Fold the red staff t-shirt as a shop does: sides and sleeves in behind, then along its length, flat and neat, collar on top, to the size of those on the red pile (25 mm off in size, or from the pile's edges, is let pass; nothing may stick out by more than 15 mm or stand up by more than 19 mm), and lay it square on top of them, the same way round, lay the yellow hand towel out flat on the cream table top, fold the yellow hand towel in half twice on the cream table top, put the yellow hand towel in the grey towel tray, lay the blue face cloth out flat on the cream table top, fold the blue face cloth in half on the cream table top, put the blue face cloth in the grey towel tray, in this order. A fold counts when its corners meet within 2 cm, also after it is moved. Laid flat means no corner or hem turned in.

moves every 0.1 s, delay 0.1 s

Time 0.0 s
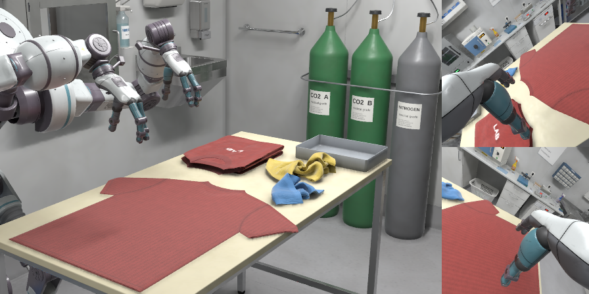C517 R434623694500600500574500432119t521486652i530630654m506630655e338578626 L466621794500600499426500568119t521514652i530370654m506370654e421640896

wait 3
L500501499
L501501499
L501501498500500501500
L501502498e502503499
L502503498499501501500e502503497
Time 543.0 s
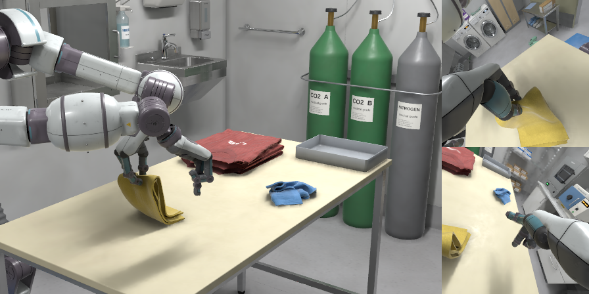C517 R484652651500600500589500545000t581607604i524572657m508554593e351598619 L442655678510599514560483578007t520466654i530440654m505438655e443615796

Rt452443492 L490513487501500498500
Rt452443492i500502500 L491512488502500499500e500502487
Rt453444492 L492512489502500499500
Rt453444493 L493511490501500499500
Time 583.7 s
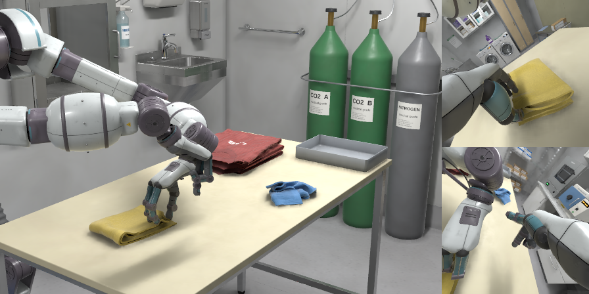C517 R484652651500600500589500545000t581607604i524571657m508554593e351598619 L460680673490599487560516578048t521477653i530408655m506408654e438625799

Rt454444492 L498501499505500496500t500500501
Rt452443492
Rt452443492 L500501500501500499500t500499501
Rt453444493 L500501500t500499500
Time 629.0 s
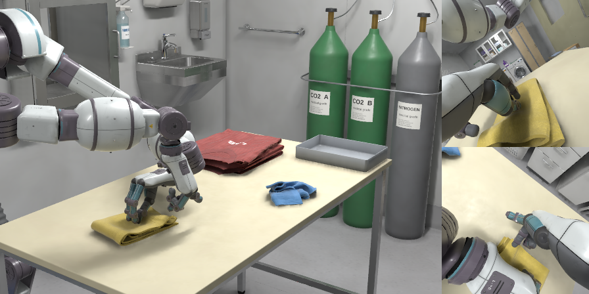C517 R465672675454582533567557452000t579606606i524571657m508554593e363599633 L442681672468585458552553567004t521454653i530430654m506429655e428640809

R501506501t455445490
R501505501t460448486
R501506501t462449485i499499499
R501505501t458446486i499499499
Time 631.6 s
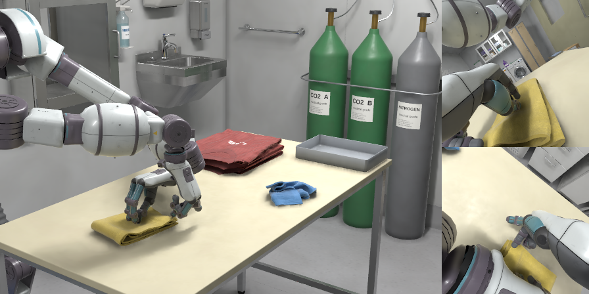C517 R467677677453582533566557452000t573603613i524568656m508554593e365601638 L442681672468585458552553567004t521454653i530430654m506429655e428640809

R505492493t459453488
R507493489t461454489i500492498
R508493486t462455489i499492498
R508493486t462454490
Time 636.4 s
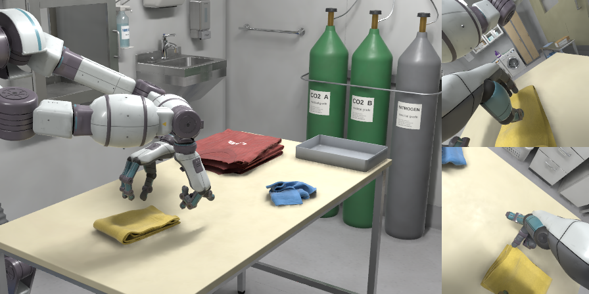C517 R474671679453582533567558453000t579606606i524570656m508554593e370598644 L442667683478593471557537574046t522475653i530409654m506409655e433626819

R495509507t460448487i500500499 L507507511498500502500
R495509507t461448485i499500499 L507506510498500502500
R496509506t458446486i499500499 L506506509
R497507505t456446492 L504504507499500501500
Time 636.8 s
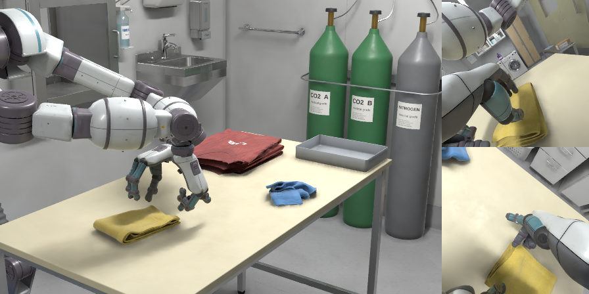C517 R472675682453582533567558453000t580607605i524571657m508554593e369600644 L445670687475591468556541572046t522475653i530409654m506409655e431628823

R498506503t455445492 L503504505
Rt453444492
R499502500t453444492
Rt454445493 L500500500
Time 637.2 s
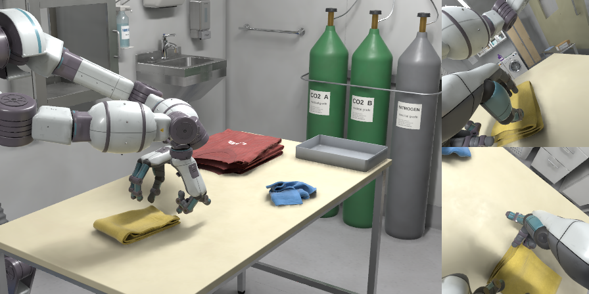C517 R471677684453582534567558453000t581607604i524571656m508554593e369602644 L447671690474591467555542572046t522475653i530409654m506409655e431629824

R500500500t454445492
Rt454445493
Rt454445493i499501499
Rt452443491i500501499
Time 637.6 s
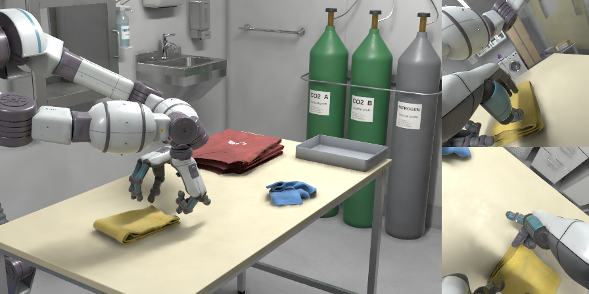C517 R471677684453582534567558453000t581607604i524571656m508554593e369602644 L447671690474591467555542572046t522475653i530409654m506409655e431629824

R500501500t454445493
R500502500t453445493
R500504500t453444492
R500505500t453445493
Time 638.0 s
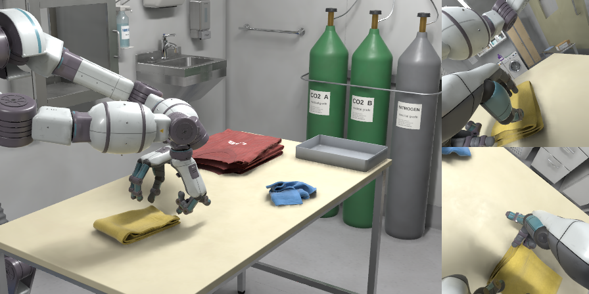C517 R471678684453582534567558453000t581607604i524571656m508554593e369602644 L447671690474591467555542572046t522475653i530409654m506409655e431629824

R500506500t451443492
R500506500t451443492
R500506501t456446490
R500505501t459449487i500499499
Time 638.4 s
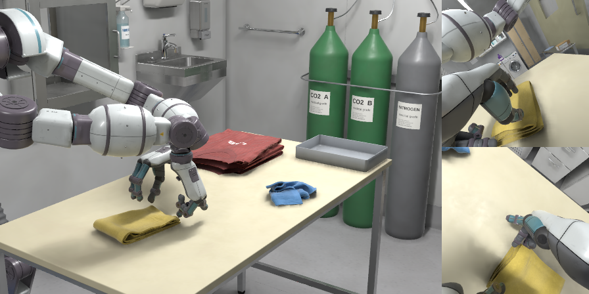C517 R471680684453582534567558453000t575604611i524571657m508554593e369603644 L447671690474591467555542572046t522475653i530409654m506409655e431629824

R499505501t458449488i500498499
R499505500t452447493i500498499
R500505500t453448496i500498499
R500503500t454450494i500497499
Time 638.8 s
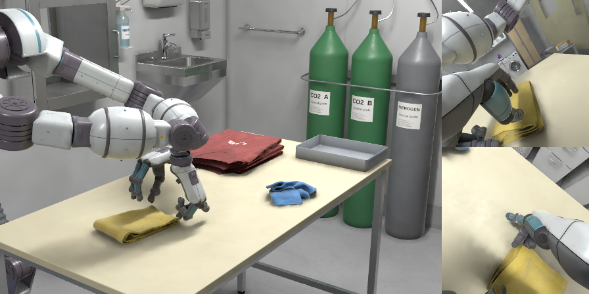C517 R471683684453582534567558453000t577605609i524570656m508554593e369605645 L447671690474591467555542572046t522475653i530409654m506409655e431629824

R500502501t458452490
R500501500t459453489
Rt458452488i501496499
Rt458452488
Rt460454489
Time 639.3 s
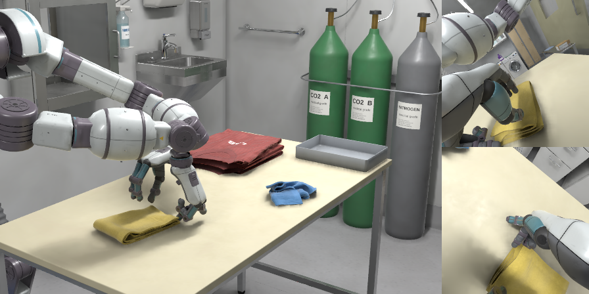C517 R471683684453582534567558453000t573603613i524569656m508554593e369605645 L447671690474591467555542572046t522475653i530409654m506409655e431629824

R500500500500501500500t459455490i501495499 L500501500
R500501500t460455490 L500504500e501498501
R500502500t458453488 L500507500499500500500
R500502500499500500500t458453488 L500509500
Rt460455489i501493498 L499510500
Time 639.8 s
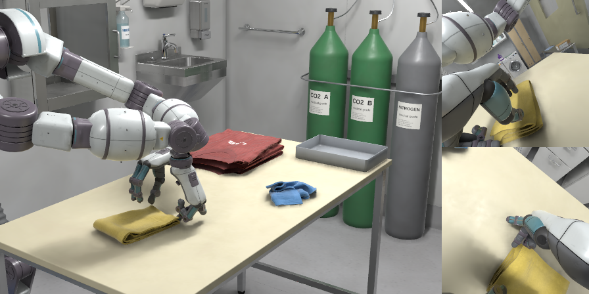C517 R471684684453582534566558452000t573603613i524570656m508554593e369605645 L447673690474591466555542572046t522475653i530409654m506409655e431629824

Rt460454489i501492498 L500508500
Rt460455490i501491498 L500507500
Rt458453488i502490497 L500505500
Rt459455490 L499503501
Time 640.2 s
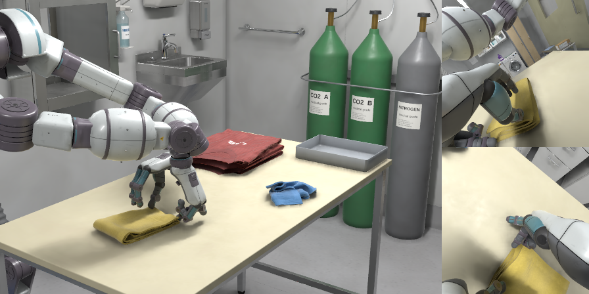C517 R471684684453582533566557452000t573604612i525567656m508554593e369605645 L447676690474590466555543572046t522475653i530409654m506409655e430631823

Rt458453488i501496499
Rt458453488i500498500 L498501502
Rt460455489 L497501503
Rt459453487i501495499 L496500503
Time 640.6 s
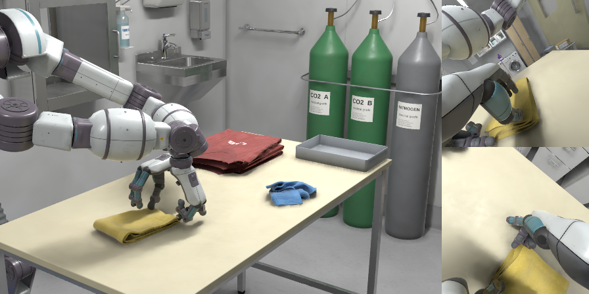C517 R471684684453582533566557452000t572603613i524568656m508554593e369605645 L446677690474590466555543572046t521475653i530409654m506409655e430631824

Rt460455490i501494498 L496500503t500499500
Rt460455489i501492498 L497500502t500499501
Rt460454489i501491498 L498500502
Rt460455490i501494499
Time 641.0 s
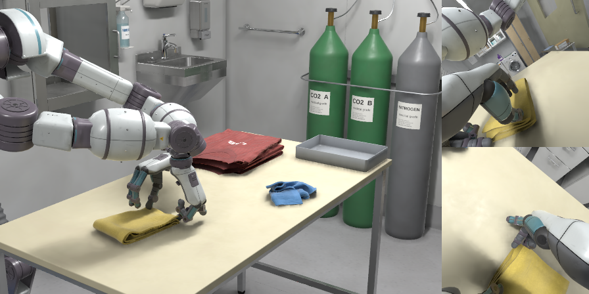C517 R471684684453582533566557452000t573604613i525567656m508554593e369605645 L445677691474591466555542572045t521475653i530409654m506409655e429631826

Rt458453488i501495499
Rt459454490i501495499
Rt459453488
Rt460455489
Rt460455490i501493498 L499500500t501501499
Rt458453488i501491498 L499500501
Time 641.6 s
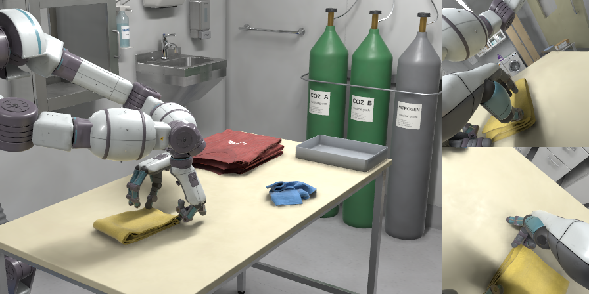C517 R471684684453582533566557452000t573603613i524569656m508554593e369605645 L444677692474591466555543572044t521474654i530409654m506409655e429631826

R501501500501500500500t459454490i502490497 L499500502
Rt460455489i502489497 L498500502
R500500500t460455489i501494499 L498499501
Rt458453488i501497499 L499495501
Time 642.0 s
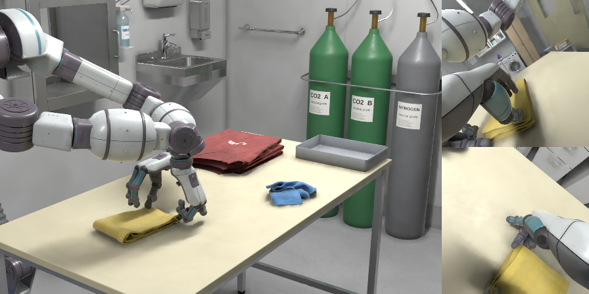C517 R471684684453582534566558452000t573604613i525566655m508554593e369606646 L444677692474591466555543572045t522475653i530409654m506409655e429631827

R500499500t460455490i501496499 L500491501
R502497502t459455490i501493498e502494501 L500488500
R504494503t458453488 L501488500
R505491502t459455489i501495499 L501489500t499500500
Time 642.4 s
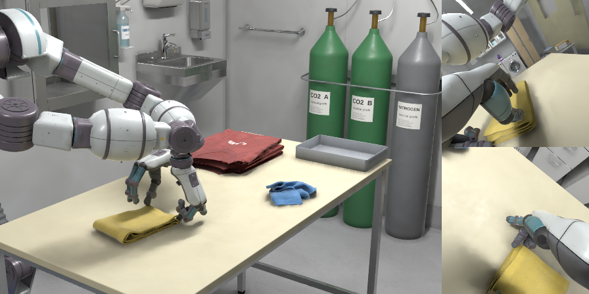C517 R471684685453582534566558452000t573603613i524569656m508554593e369605646 L443674692474591466555543572045t522475653i530409654m506409655e429629828

R505490499t460454489 L501492499
R505489494t459455490 L502492498
R505488488t460455490 L503493497e504494497
R505487481t461455490i500495499 L503493497
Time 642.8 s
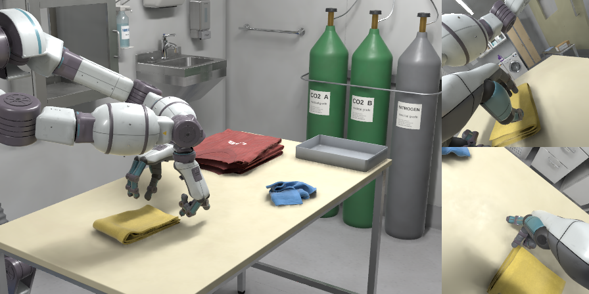C517 R473679684453582534566558452000t573604613i524569656m508554593e371602647 L444670692474590466555543572045t521475653i530409654m506409655e430628827

R506486477t459453488 L504493497
R505487477t462454489i499495498 L503495497
R505488479t461452488i498495498 L503496497
R504491484t462452487i498495498 L503498498
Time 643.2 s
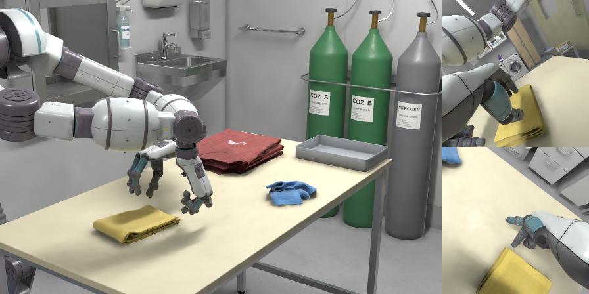C517 R476674675453582534566558452000t573604613i524569656m508554593e371598646 L446667691474590466555543572045t521475653i530409654m506409655e431626826

R502495490t464454489i497495499 L502499499
R501498496t463451487i496496499
Rt461450490
Rt459450496i495496498
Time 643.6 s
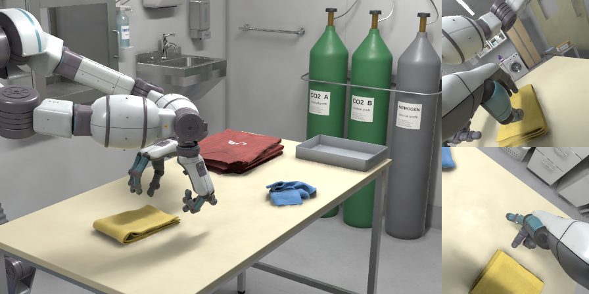C517 R477671670453582534566558452000t580607605i524568656m508554593e371597645 L446666690474590466555543572045t521475653i530409654m506409655e431626825

Rt458449496i496497499
R499500501t458448496
R497501504t458447496i496498499
R494502508t456445494i496498499
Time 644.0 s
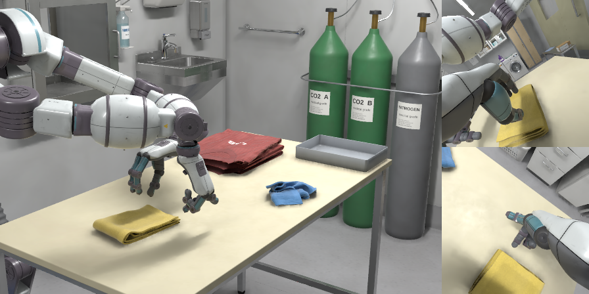C517 R477671671454582534566558452000t581608604i524570656m508554593e371597645 L446666690474590466555543572045t521475653i530409654m506409655e431626825

R491503513t456445494i497498499
R490504515t458446495
R491506513500499500500t457446494
R493506510t457445494i498497499e497501496
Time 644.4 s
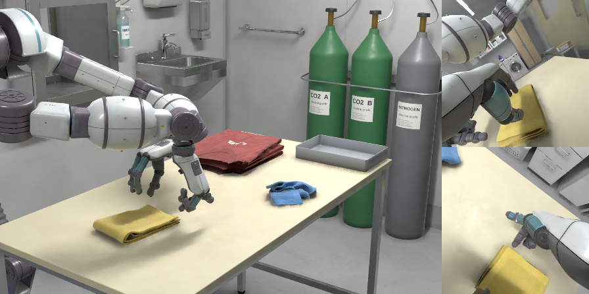C517 R473672676454582534567557452000t581608604i524570656m508554593e369599643 L446666690474590466555543572045t521475653i530409654m506409655e431626825

R496507506500500500500t455444493i498498499
R499508503t455444493i498497499
R499510502t456445493i498498500
R500509502t456445494
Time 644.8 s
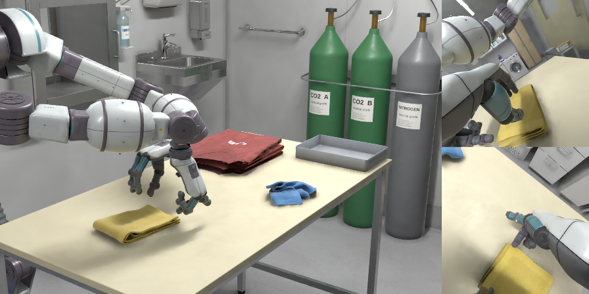C517 R471676678453582533567557452000t581608604i524570656m508554593e368600642 L446666690474590466555543572045t521475653i530409654m506409655e431626825

R500509501t455444493i499498500
R500509501t454443492i499498499
R500508501t453444493i499497499
R500507500t454447495i500495499
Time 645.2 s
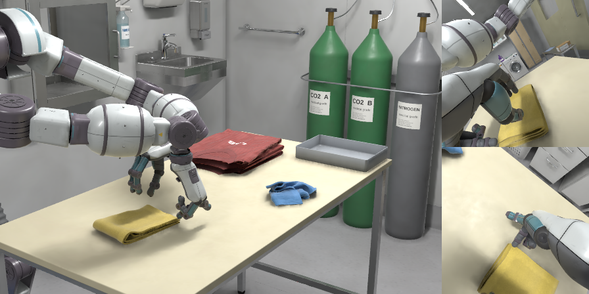C517 R471680679453582533567557453000t581608604i524571656m508554593e368602643 L446666690474590466555543572045t521475653i530409654m506409655e431626825

R500505500t454447495i500495499
R501503500t453448496
Rt455450495
R500501500t457450489i500495499
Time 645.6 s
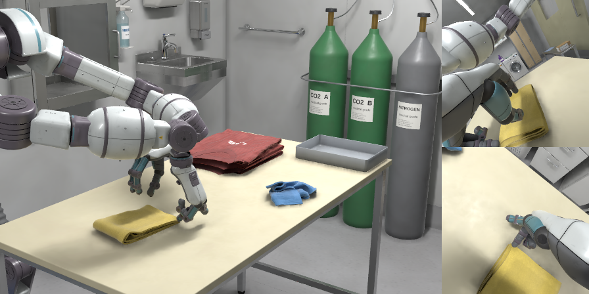C517 R471682679453582533567557453000t574604611i524571656m508554593e368603644 L446666690474590466555543572045t521475653i530409654m506409655e431626825

Rt458451488i501494499
Rt460453489
Rt461454489i501492498
Rt461454488
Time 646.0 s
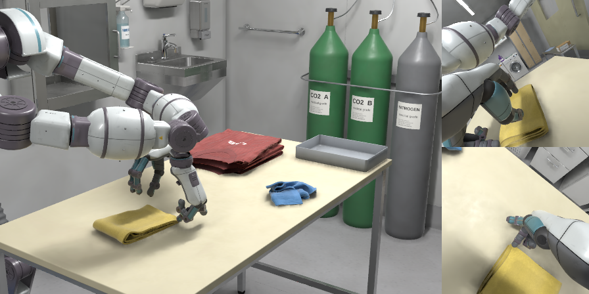C517 R471682679454582533567557452000t573604613i524570656m508554593e368603644 L446666690474590466555543572045t521475653i530409654m506409655e431626825

Rt458453488i501493498
Rt460455490
Rt458452488
Rt460455490i501494499
Rt460455490
Rt459453488
Rt460454489i501494499
Rt460454489
R500499500t459454490i501494498
R500496500t460454489
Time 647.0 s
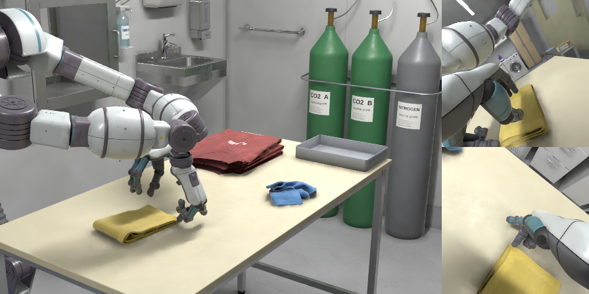C517 R471682679454582533567557452000t573604613i524571657m508554593e368603644 L446666690474590466555543572045t521475653i530409654m506409655e431626825

R501493500t460455490
R501490500t458453488i501495499
R501489500t459454490i501495499
R502488499t459453488i501494499
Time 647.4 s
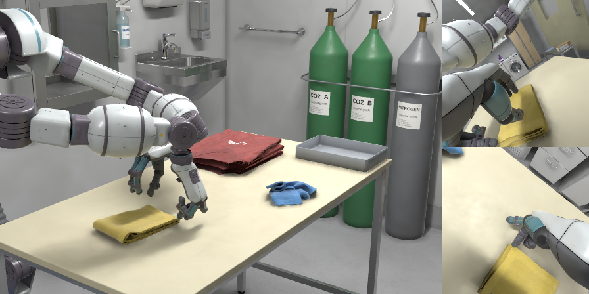C517 R472679679454582533567557452000t572603613i524570656m508554593e369602643 L446666690474590466555543572045t521475653i530409654m506409655e431626825

R502489498t460455489
R504489494t460455490i501493498
R506490489t459453488i501493498
R509490485t461454489i500494498e506489504
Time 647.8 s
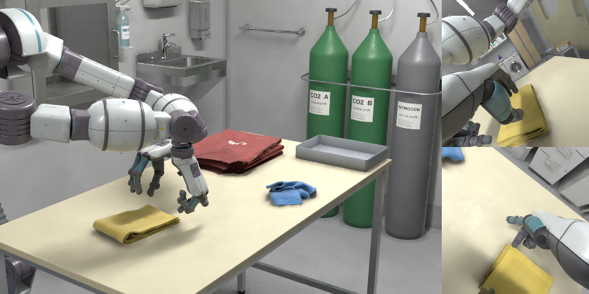C517 R473674678454582533567557453000t573604613i524569656m508554593e369600643 L446666690474590466555543572045t521475653i530409654m506409655e431626825

R509492484t461452488i499495499
R507493486t463454489i498495499
R504497491499500500500t463454489i498495499
R502498496t463454490i497495498
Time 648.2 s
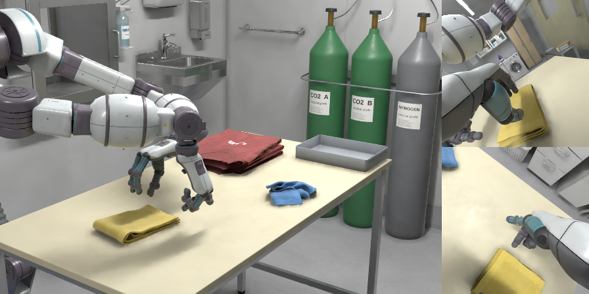C517 R476670671453582533567557452000t574604612i524571657m508554593e371596645 L446666690474590466555543572045t521475653i530409654m506409655e431626825

Rt462451488
Rt463451488i496494498
Rt463452492
R500499498t460450496i495495498 Lt500498500i500502500m500503500
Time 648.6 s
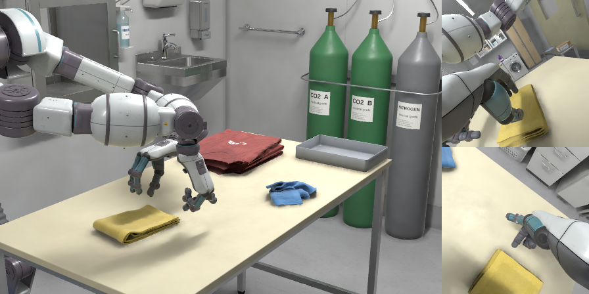C517 R477670670453582533567557452000t580607605i524569656m508554593e371596645 L446666690474590466555543572045t521475653i530409654m506409655e431626825

R499496494499499499500t458447495i495496498 Lt500495500i500506500m500507500
R497492487499497497500t458446495 Lt500492500i500509500m500509500
R494487479498495495500t459447496 Lt500490500i500510500m500510500
R491482472497494494500t459447496i496497499 Lt500490501i500511500m500505500
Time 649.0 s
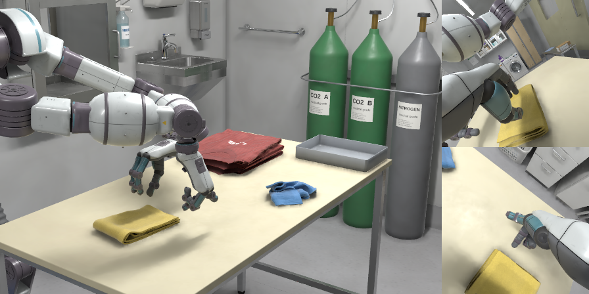C517 R476668668454584531569555453000t581608604i524569656m508554593e370595642 L446666690474590466555543572035t521470653i530415654m506416655e431626825

R489479467496493493500t459447495 Lt500491500i500505500m500505500
R487478463496492492500t457445494e474487462 Lt500498500i500504500m500505500
R485477462496492492500t458446494i497498499e471486462 Lt500497500
R483477461496492492500t457446494e469488463 Lt500498499i500503499m500500499
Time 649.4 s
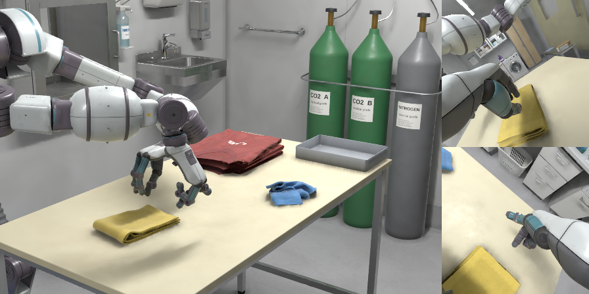C517 R472660653461590521579544458000t581608604i524571657m508554593e360591627 L446666690474590466555543572016t521460653i530424655m506423655e431626825

R481480463497493493500t457445494i498497499e467491466 Lt500501500i500501500m500501500
R479481465497494494500t457446494i498497499e466493468 Lt500501500
R478483467498494494500t455444493i498496499e465494470 Lt500495499i500503499m500503499
R476487468498494494500t455444492i498497499e464496472 L499500500501500499500t501489497i500506498m500504498
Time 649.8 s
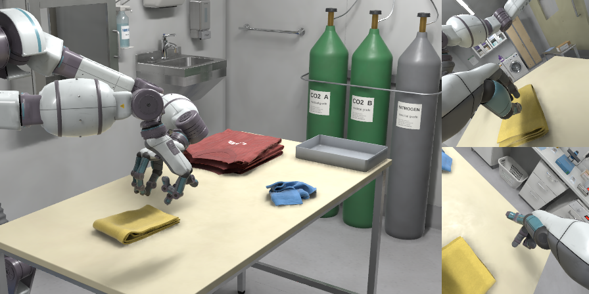C517 R463650635471595511589531465000t581608604i524571657m508554593e342586608 L446666690474590466555543572013t521460653i530426655m506426655e431626825

R474486469498495494500t456445493i499497499e462496473 L500499499t500499500i500499500m500499500
R470487469499495495500t456445493i499498499e460497474 L499500498501500499500t500502501i500499501m500499501
R468489468499495495500t455445494e457499475 L498501496502501499500t499505502i500496501m500498501
R467487467499495495500t455445494i498500499e455497477 L498500493502501498500
